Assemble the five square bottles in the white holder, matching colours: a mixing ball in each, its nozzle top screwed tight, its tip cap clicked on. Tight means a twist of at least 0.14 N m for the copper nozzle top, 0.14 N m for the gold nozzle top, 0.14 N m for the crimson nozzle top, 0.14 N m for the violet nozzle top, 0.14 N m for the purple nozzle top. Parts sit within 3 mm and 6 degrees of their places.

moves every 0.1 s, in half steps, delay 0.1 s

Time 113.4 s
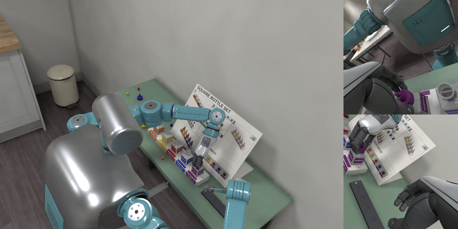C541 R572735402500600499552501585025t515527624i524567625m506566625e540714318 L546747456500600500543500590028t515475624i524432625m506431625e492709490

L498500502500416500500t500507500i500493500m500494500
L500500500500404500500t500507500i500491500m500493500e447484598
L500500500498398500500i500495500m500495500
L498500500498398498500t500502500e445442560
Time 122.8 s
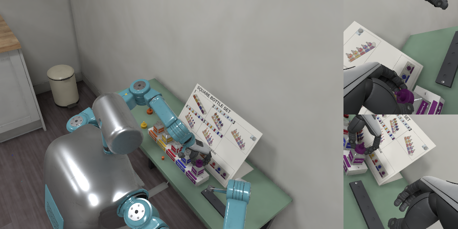C541 R572735402500600499552501585025t515527624i524567625m506566625e540714318 L546748455500600500400500493024t516473624i524433625m506433625e479699514

L500502500498598500500t501472490m499514494e483540531
L500502500498598500500
L500502500500600500500t502474490i498513496
L500502500500600500500e526538473
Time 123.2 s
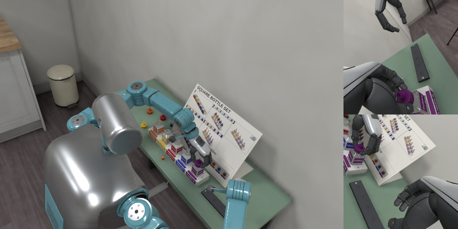C541 R572735402500600499552501585025t515527624i524567625m506566625e540713317 L545748456500600500426500567024t516473624i524433625m506434625e477711520

L500502502500600500500t501474491m500513495
L500500500500600500500
L500502498500600500500e549490419
L500502498500598500500e547460403
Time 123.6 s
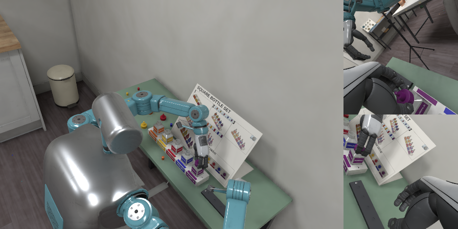C541 R572735402500600499552501585025t515527624i524567625m506566625e540713317 L545748456500600500481500598024t516473624i524433625m505434625e483715512

L500500500502586500500
L500500500502570500500
L498500500502542500500
hold
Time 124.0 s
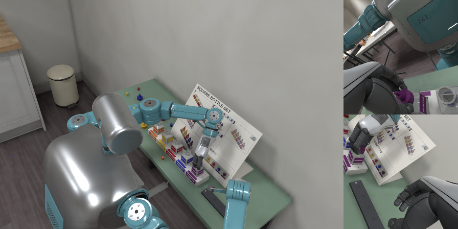C541 R572736402500600499552501585025t515527624i524567625m506566625e540713318 L546748456500600499542501591024t516473624i524433625m506434625e492710491

hold
L500500500
hold
Lt500475491
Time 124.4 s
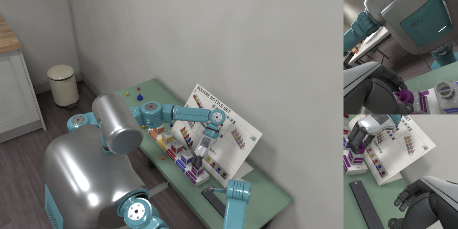C541 R572735402500600499552501585025t515527624i524567625m506566625e540713318 L545748456500600500548500588024t516473624i524433625m506434625e493709487

L500500500500502500500t500478493i499511497m500511496
L500500500500500500500t500491498i499505499m500505499
L500500500500498500500t500501500i500499500m500499500
L500500500500492500500
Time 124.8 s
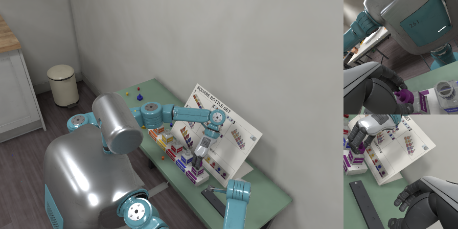C541 R572735402500600499552501585025t515527624i524567625m506566625e540713317 L546748456500600500548500588025t516473624i524432625m506433625e493709487

L500500500500486500500t500501500i500498500m500498500
L500500500500462500500t500501500i500498500m500498500e481500568
L500500500500432500500t500504500i500496500m500496500
L498500502500412500500t500509500i500493500m500493500
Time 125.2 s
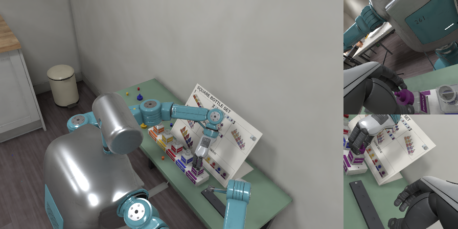C541 R572736402500600499552501585025t515527624i524567625m506566625e540713317 L546748455501600501535499594030t516476624i524430625m505431625e491709494

L498500502498402500500t500507500m501494500e446486600
L498500500498398500500t500504500i500498500
L500498500498398498500e445444560
L500498500498402498500e451418532
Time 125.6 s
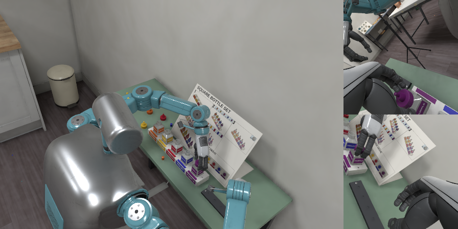C541 R572735402500600500552500585025t515527624i524567625m506566625e540713317 L545748456499600502468498595044t516483624i524424625m506424625e480706515

L500498500498410498500
L500498500500414498500e474402476
L500500500500416498500t499499500
L500500500498416500500
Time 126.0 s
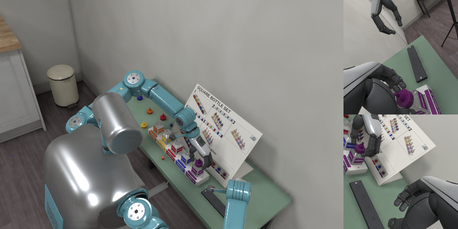C541 R572736402500600499552501585025t515527624i524567625m506566625e540713317 L545748456500600501415499553044t516483624i524424625m506424625e472688516

L500498500498412500500e500430427
L500498500500404500500e511450421
L502500498500398498500e532496438
L502500500500396498500e553542455
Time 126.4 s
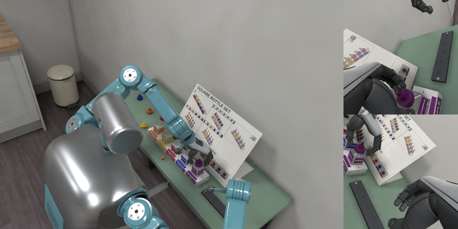C541 R572735402500600499552501585025t515527624i524567625m506566625e540713318 L545748456499600500400499491043t515482624i524424625m506424625e472673502

L502500500500394500500e563570461
L500500498500394500500e564582455
L498500498500402500500e554576448
L496502499500422502500
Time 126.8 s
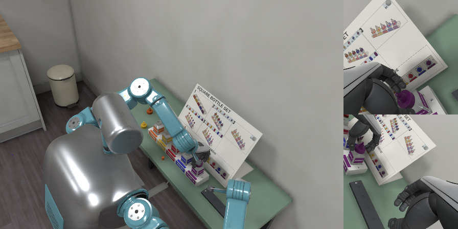C541 R572735402500600499552501585025t515527624i524567625m506566625e540713318 L546748456501600500435500424043t515482624i524424625m506424625e484685493

L498504498500446502500
L498500498500474502500
hold
hold
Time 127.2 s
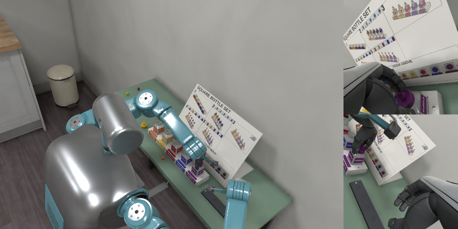C541 R572735402500600499552501585025t515527624i524567625m506566625e540714318 L545748456500600500471500404043t515482624i524424625m506424625e489692485

hold
L500502500500502500500t500496500i500504500m500504500
Lt500490500i500510500m500510500
L500500500500504500500t500489500i500512500m500512500
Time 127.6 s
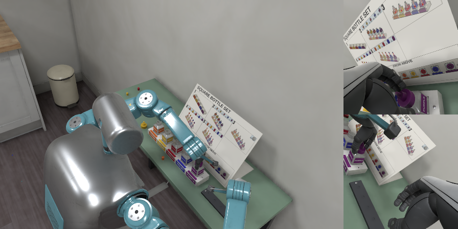C541 R572735402500600499552501585025t515527624i524567625m506566625e540714318 L545748456500600500471500404039t515480624i524427625m506426625e489692485

L502500500500506500500t500490500i500510500m500511500
L502500500500518500500t500501500i500501500m500501500
L500500500500536500500t501488497i499505498m500504498
Re500498500 L500502502500564500500t503475492i498511496m499509495e486510565
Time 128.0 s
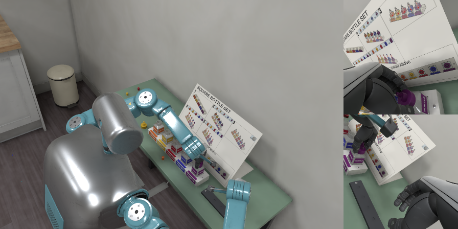C541 R572736402500600499552501585025t515527624i524567625m506566625e540714318 L545748456500600500457500410027t515476625i524433626m507434626e488691488

L500502502500588500500t503467488i497516495m499514494
L500502502498598500500t503469488
L500500502498600500500t503469488i498518494m500514494
L500500500498602500500
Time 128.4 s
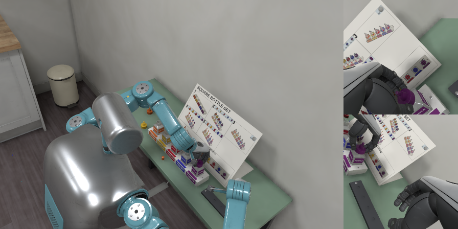C541 R572735402500600500552500585025t515527624i524567625m506566625e540713317 L546748456500600500414500449024t515473624i524433626m506435625e484693502

L500502500500602500500e463532573
L502502500500600500500
L502502500498600502500
L502502502498600502500
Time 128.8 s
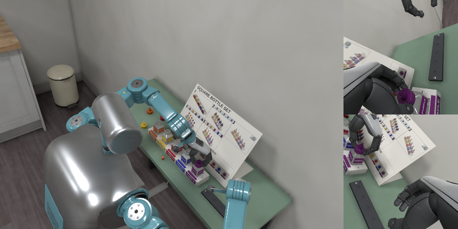C541 R572735402500600500552501585025t515527624i524567625m506566625e540713317 L546748456500600500405499530024t515473624i525433625m507435625e476702519

L502502502500598500500
L502500500500596498500
L502500498500596498500e526536473
L500500500500580500500
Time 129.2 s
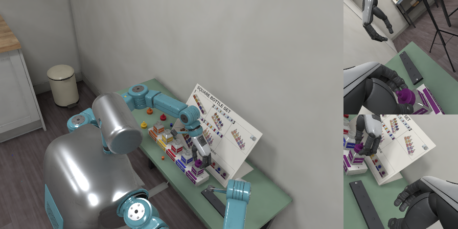C541 R572736402500600499552501585025t515527624i524567625m506566625e540713317 L546748456500600500440500580024t515473624i525433625m507435625e477710520

L500500498500560500500
L500500498500546500500e523504468
L500500500500542500500
L500500500502542500500
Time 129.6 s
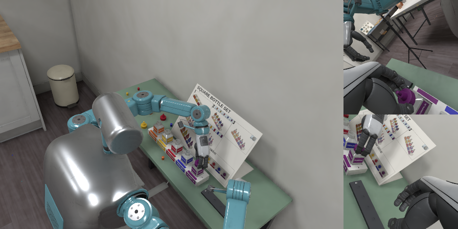C541 R572736402500600499552501585025t515527624i524567625m506566625e540713317 L546748456500600500479500598024t516473624i525433625m507435625e482714513

L500502498500544500500e522486460
L500502498500544500500e519474458
L500500498500542500500e517472455
L500500500502534500500t498469488m499512495
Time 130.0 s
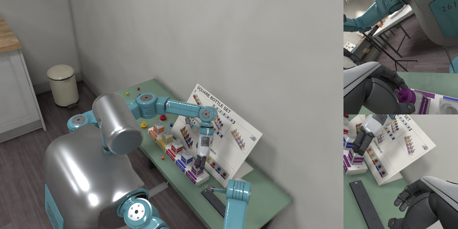C541 R572736402500600499552501585025t515527624i524567625m506566625e540713318 L546748456500600499511501599024t519474624i525433625m507436624e487711505

L498500500502524500500
L498500500500516500500
L500500500500514500500t495469488
L500500500500516500500
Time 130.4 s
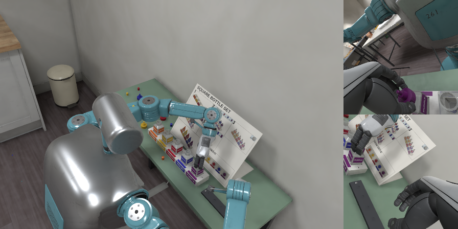C541 R572736402500600499552501585025t515527624i524567625m506566625e540713318 L546748456500600500526501596023t520473624i525433625m506437624e490709498

L500500500500516500500
L498500500500516500500
L498500500502516500500t494469488
L500500500500498500500
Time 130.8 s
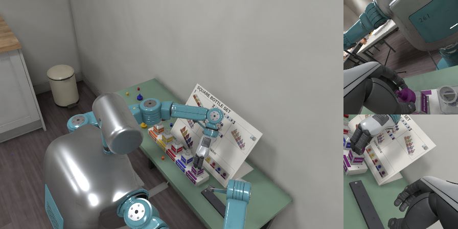C541 R573736402500600499552501585025t515527624i524567625m506566625e540713318 L546748456500600499537501593023t520473624i525433625m505437624e491709493

Lt492469488
hold
hold
hold
L498498500t497476492i497515496m500509497
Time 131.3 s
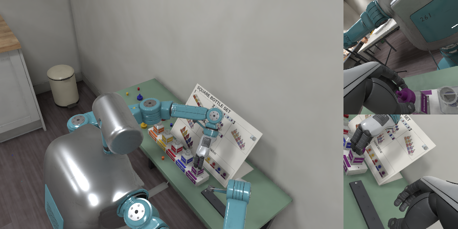C541 R572736402500600499552501585025t515527624i524567625m506566625e540713318 L546748456500600499534501594023t519473624i525432626m505436625e491710494

Lt497490498i499506499m500504499
Lt500501500i501500500m500499500
L500496500t500501500i501499500
L500488500t499501500i500498500m500498500
L498474500500500500500t499501500i499498500m500498500
L497456505500492500500t499505500i499495500m500494500e491468510
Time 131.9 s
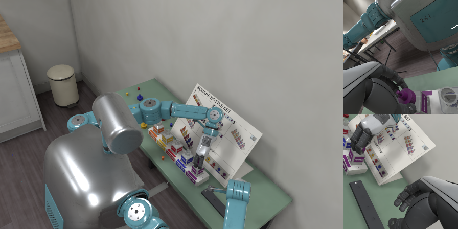C541 R572736402500600499552501585025t515527624i524567625m506566625e540713318 L546747456500600499534501594029t520476625i525430626m505434625e491709493

L492444515500484500500t497510500i499491500m501488500e483458529
L482444535500474500500t497508500i499494500m501490500
L469452556500468500500t497504500
L461464573500464500500
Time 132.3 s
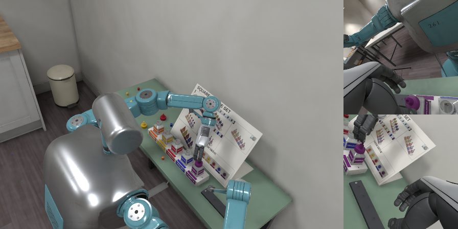C541 R572736402500600500552501585025t515527624i524567625m506566625e540713317 L544735461500600500520500598046t517484625i524422626m506423625e488702500

L457476582498464500500
L453488585498462500500
L451496585498462502500
L454500587500464502500e419500572
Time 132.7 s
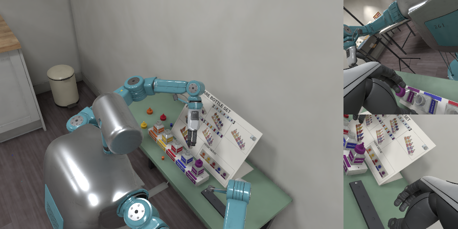C541 R572736402500600500552501585025t515527624i524567625m506566625e540713317 L534731478501600499493501600047t516484625i524422626m506422625e473700522

L454504587500464500500e415500565
L454506587500464500500e412502557
L452508587500464502500
L454510587500464502500
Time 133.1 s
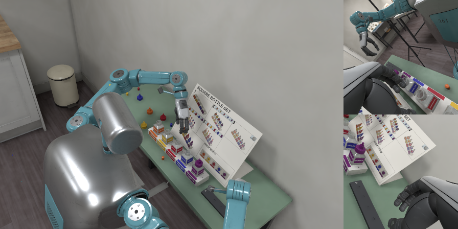C541 R572736402500600499552501585025t515527624i524567625m506566625e540713317 L524732497501600500466501594047t516484625i524422626m506422625e455701536

L454512587500464500500
L454514587500464500500
L454514587500462500500e416506520
L453516585500462502500
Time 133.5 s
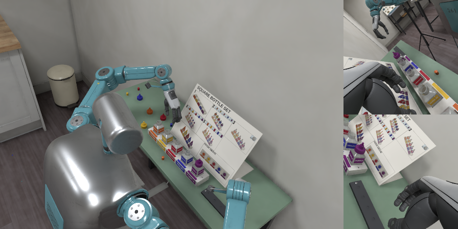C541 R572735402500600500552501585025t515527624i524567625m506566625e540713317 L514735516501600500442501581047t516484625i524422626m506422625e436704544

L453516585500464502500
L454520587500464500500
L454518587500464500500
L453518585500464500500
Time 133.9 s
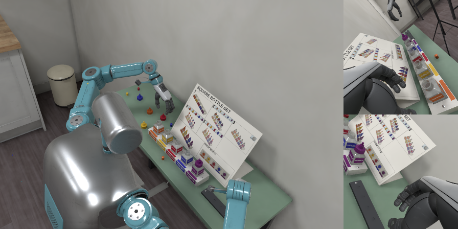C541 R573736402500600499552501585025t515527624i524567625m506566625e540713317 L504738534501600499422501562047t516484625i524422626m506422625e420707546

L455520584500462500500
L455522584500462502500
L453522585502464502500
L453522585502464500500
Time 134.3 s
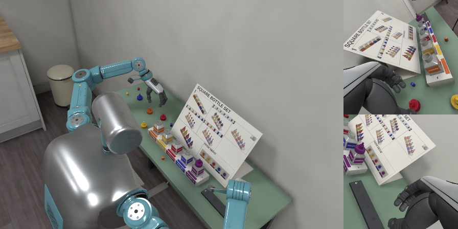C541 R572735402500600499552501585025t515527624i524567625m506566625e540713317 L494743552500600499408500538047t516484625i524422626m506422625e407710546

L455524584500464500500
L455526584500462500500
L455528584502462500500
L455528582502464502500
